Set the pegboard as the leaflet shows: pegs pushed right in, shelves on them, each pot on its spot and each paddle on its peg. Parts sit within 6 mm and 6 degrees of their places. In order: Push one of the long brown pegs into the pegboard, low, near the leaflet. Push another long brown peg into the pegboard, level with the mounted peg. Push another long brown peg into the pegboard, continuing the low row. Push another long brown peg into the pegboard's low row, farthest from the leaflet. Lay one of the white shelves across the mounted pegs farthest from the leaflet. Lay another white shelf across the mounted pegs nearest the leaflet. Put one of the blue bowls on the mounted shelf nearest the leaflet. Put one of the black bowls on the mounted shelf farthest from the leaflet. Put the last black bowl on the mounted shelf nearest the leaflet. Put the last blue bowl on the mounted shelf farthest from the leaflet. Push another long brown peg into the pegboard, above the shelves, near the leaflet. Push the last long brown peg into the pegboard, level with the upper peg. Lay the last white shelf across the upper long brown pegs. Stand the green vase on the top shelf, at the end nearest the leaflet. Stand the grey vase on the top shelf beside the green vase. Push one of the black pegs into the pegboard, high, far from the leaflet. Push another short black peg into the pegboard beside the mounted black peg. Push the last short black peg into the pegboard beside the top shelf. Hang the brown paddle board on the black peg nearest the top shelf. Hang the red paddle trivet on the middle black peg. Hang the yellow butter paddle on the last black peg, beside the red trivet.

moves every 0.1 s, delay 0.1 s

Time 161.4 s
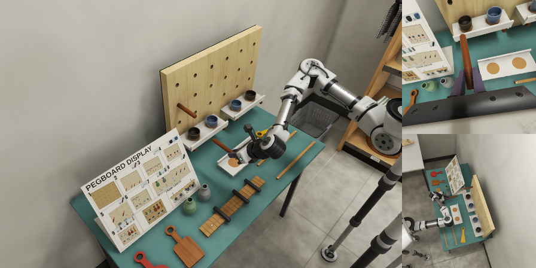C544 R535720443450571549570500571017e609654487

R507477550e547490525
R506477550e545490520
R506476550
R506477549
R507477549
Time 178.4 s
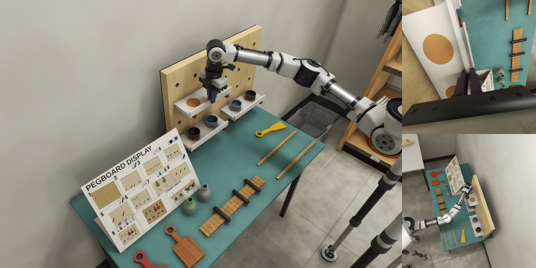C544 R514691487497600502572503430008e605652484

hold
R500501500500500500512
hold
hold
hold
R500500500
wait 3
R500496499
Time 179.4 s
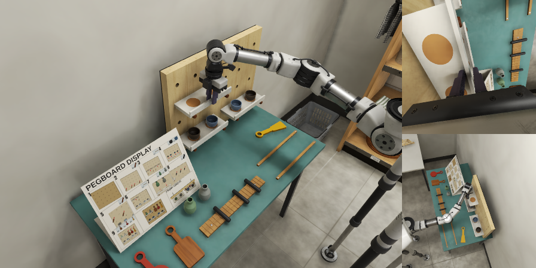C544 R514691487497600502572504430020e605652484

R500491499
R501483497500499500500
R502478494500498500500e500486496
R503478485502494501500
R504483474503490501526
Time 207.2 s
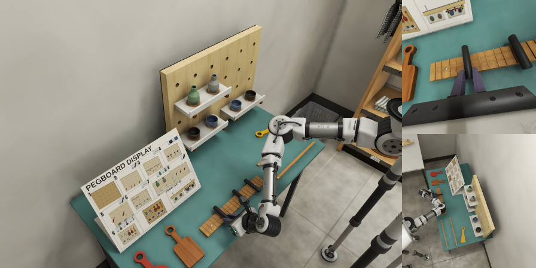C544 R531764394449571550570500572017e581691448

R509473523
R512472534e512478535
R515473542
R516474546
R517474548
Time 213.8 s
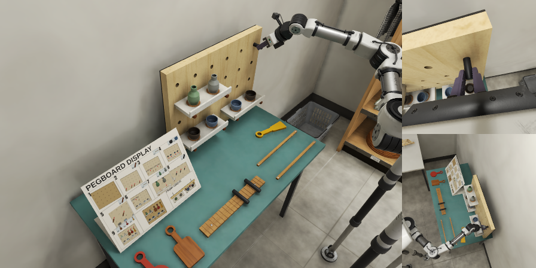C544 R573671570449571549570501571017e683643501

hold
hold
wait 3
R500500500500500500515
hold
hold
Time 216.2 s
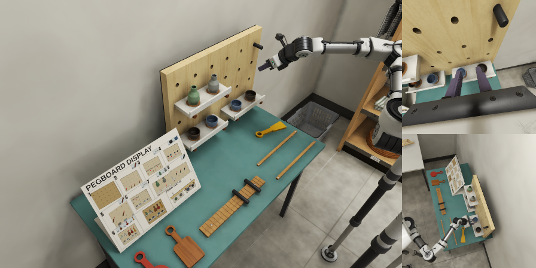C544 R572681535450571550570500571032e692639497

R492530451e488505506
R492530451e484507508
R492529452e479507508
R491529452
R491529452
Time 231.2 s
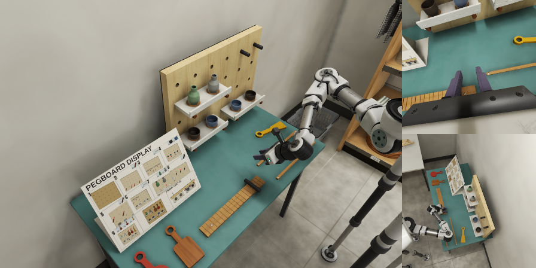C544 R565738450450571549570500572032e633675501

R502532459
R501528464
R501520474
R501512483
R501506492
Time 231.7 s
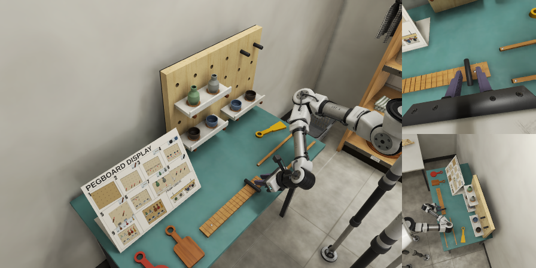C544 R566753431450571549570499572032e614691489

hold
hold
hold
R499503500
R499508500
R500515500
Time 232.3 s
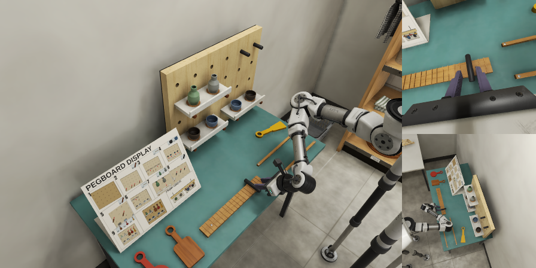C544 R567755429450571549570499572032e612693487

R500520500
R500520500
R500518500
R500513500
R500508500
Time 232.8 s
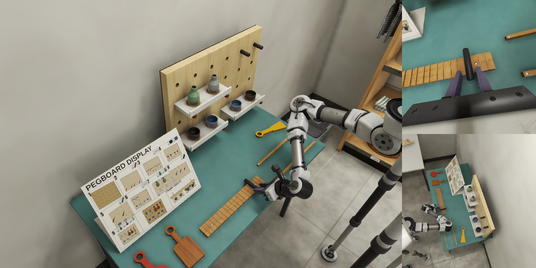C544 R566764429450571549570499572032e612696486

hold
hold
R500500500500500501468
hold
hold
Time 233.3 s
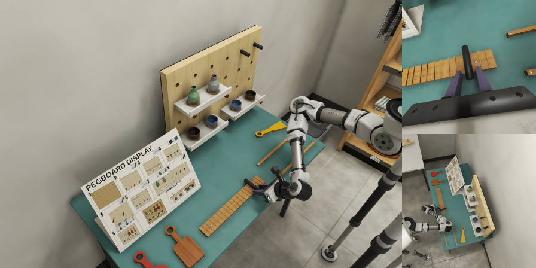C544 R566766429449571549570500572032e612697486

hold
hold
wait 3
R500496500
R500491501
R499483504
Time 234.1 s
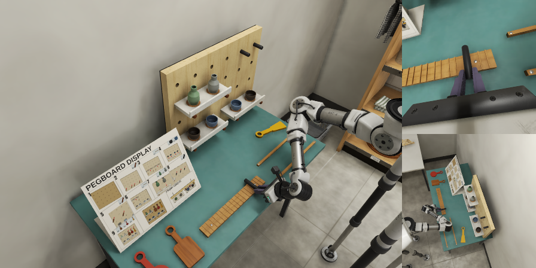C544 R566765429449571549570500572017e612697486

R499475509
R498469518
R496464526
R495462533
R495462537
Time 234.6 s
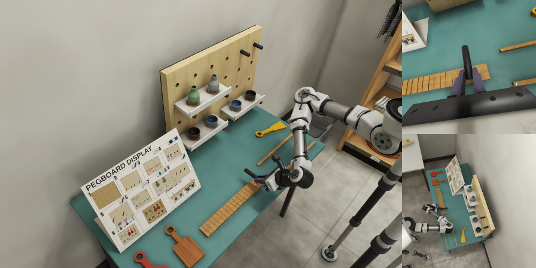C544 R565752436449571549570500572017e617687492

R495462539
R495462540
R495461540
R495461540
R494461539
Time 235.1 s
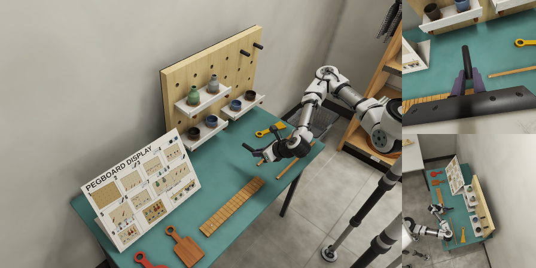C544 R562732456450571549570500571017e637669503

R494462539
R494462539
R495462540
R495462540
R494462539500500500500
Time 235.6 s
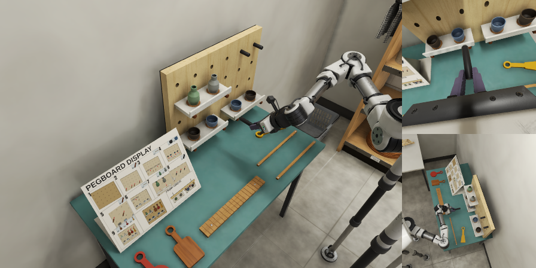C544 R559712476449571549570501572017e657654505

R494461539
R494461540
R495461540
R494462539
R494462539
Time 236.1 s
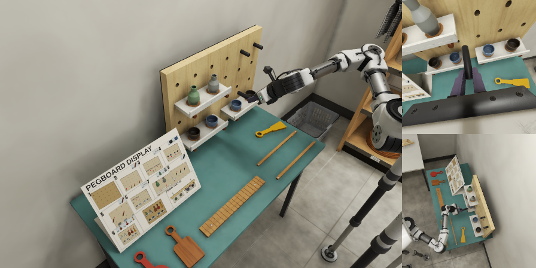C544 R556692497450571549570501572017e670646504

R494462539
R493466537
R491472535
R488481530
R486490524
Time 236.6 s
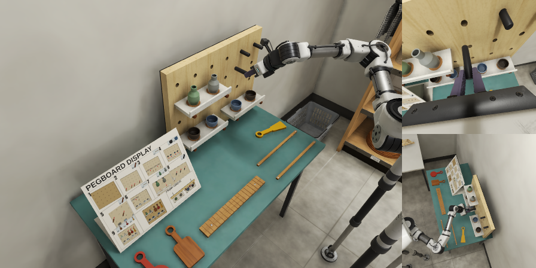C544 R552674517449571549570501572017e671642502

R488497516
R492500509e492498500
R497500504
R499500501
hold
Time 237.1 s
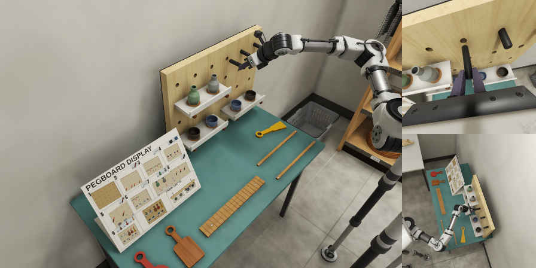C544 R547671524449571549570501571017e667642503

hold
hold
R499499501
R497499502
R496499503
R496500504
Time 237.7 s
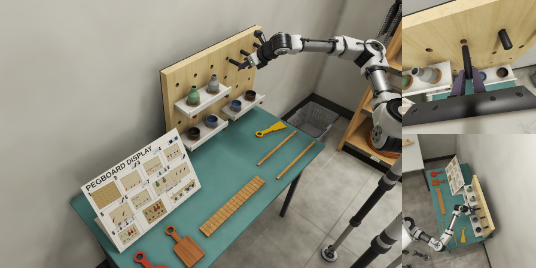C544 R547671525449571549570501571017e667642503

R496500504
R496500504
R496499504500500499500
R496499504
R496500504500500500500
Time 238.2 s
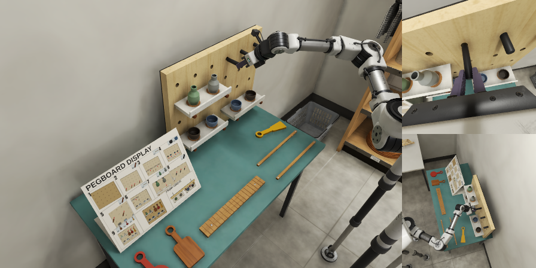C544 R545671527450571549570501571017e664642503

R496500504
R496500504
R495501505
R495500505
R496500504
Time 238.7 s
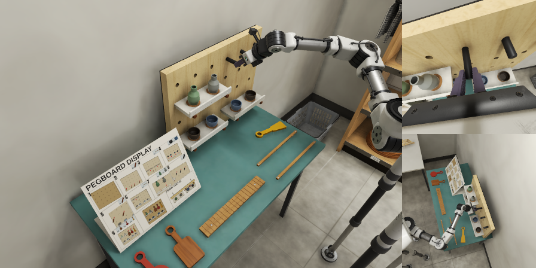C544 R542671529450571549570501571017e662643503

R496500504
R496500504
R495500504
R496500504
R496500504
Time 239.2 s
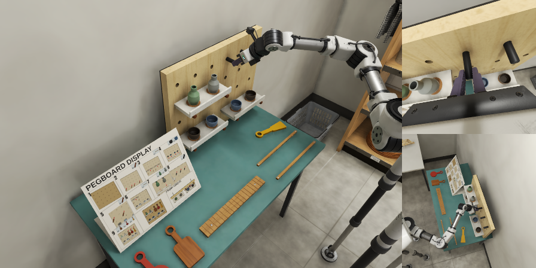C544 R540671531450571549570500571017e660643503

R496500504
R495500504
R495500504
R496500504
R496500504
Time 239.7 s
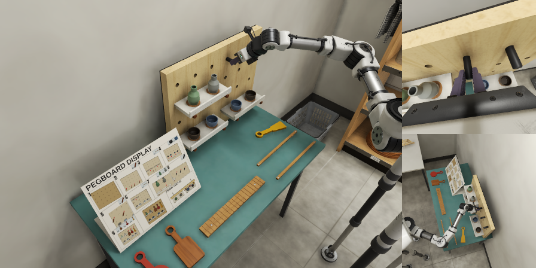C544 R538671533450571549570500571017e657644503

R497500503
R500501500500500500500
R500500500
hold
hold
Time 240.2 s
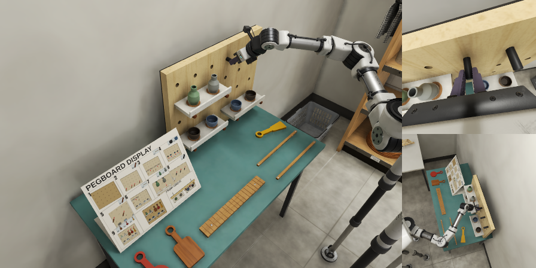C544 R538671534450571549570500571017e657644503

hold
hold
R499500500500500500515
hold
hold
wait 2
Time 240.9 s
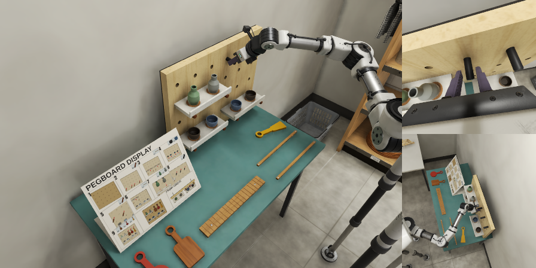C544 R537671534450572549570500571032e656644503

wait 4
R501501500
hold
hold
hold
R501497498
R503493496
R507488491
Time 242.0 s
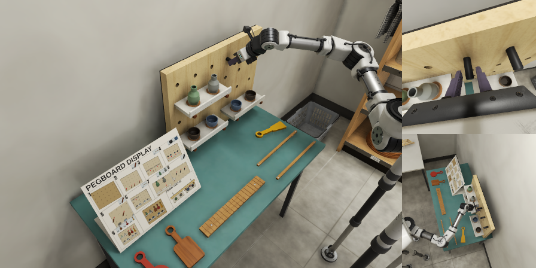C544 R538671534450572549570500571032e657644503

R509487486
R507494477499500499500
R503506468498500498508
R498519460497500497500e493498499
R494529456496500496500e487499499
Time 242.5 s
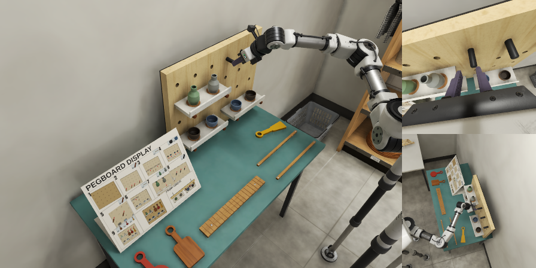C544 R541668524451573548570501571032e659641503

R493533453495500495500
R493533453495500495500
R493533453496500496500
R493534453496500496500e474505497
R493534452495501495500
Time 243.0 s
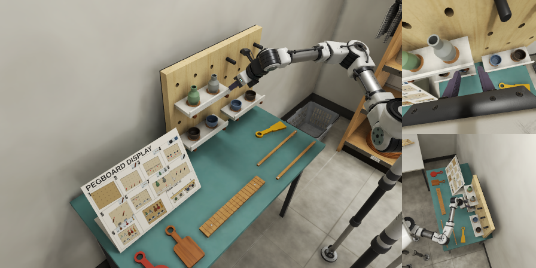C544 R538684500457579542570500571040e650643502

R492533452495501495500
R492533453496500496500
R493533453496500496500e469509493
R494533453495500496500
R493533452495500496500
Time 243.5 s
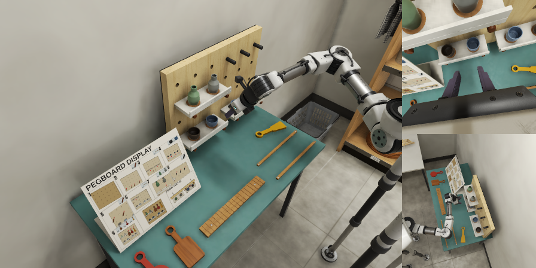C544 R534701475464586537571500570040e634647500

R493533452495500496500
R492533453496500495500
R493533453496500495500e464516483
R493533452496500496500e465516481
R493532452495501496500e467519480
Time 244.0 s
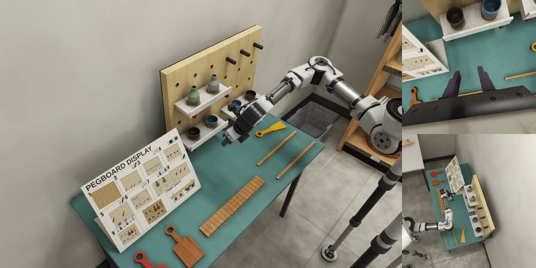C544 R531719451471591530571500570040e616656493

R493533453495501496500e468520478
R493533453495500496500
R493532452495500496500
R493532452495500496500
R493533452496500496500
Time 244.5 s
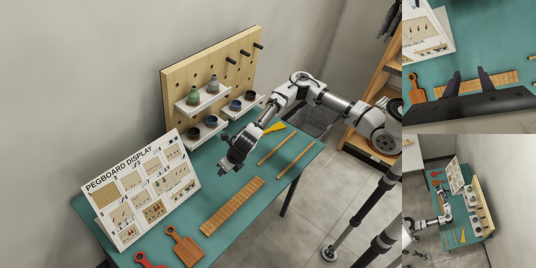C544 R527736426478595522572500570040e599666481

R492533452496500496500e475523468
R493531453495500496500e477520467
R494529456495500496500
R494526461496500497500
R495520471497500498500
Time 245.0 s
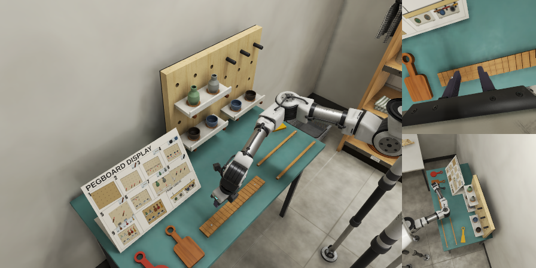C544 R524752401486598515572499569040e586678464

R497512482498500499500
R499505491
hold
hold
hold
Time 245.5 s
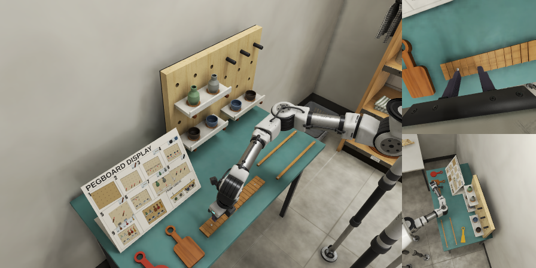C544 R523758392488599512572500569040e583683457

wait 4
B501502500
B506508500
R499500500 B513516500
B519524500
B524531500
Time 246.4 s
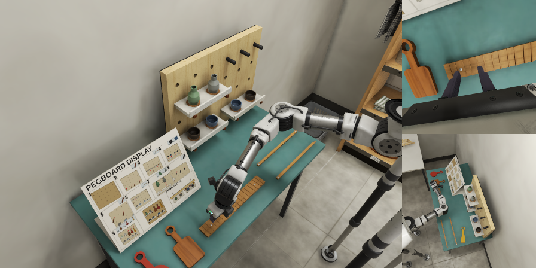C544 R520758391488598512572500569040e580683455

B528536499
R500500500 B530539499
B531540499
B530538500
B527534500
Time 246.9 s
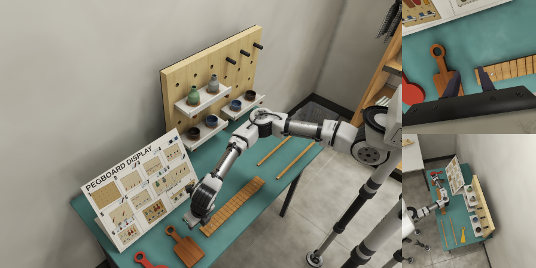C544 R498758382488599512572500569040e559683446

B522528500
B516521500
B509513500
hold
hold
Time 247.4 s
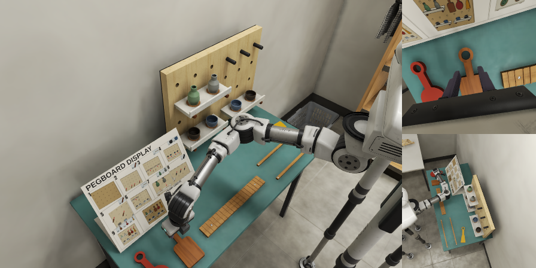C544 R482758375488599512572500569040e543683439

hold
hold
hold
hold
hold
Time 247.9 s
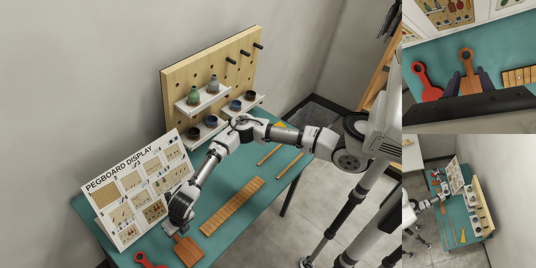C544 R482758375488599512572500569040e543683439

R501503499
R502507497500501500500
R502514496
R502519497
R501522498
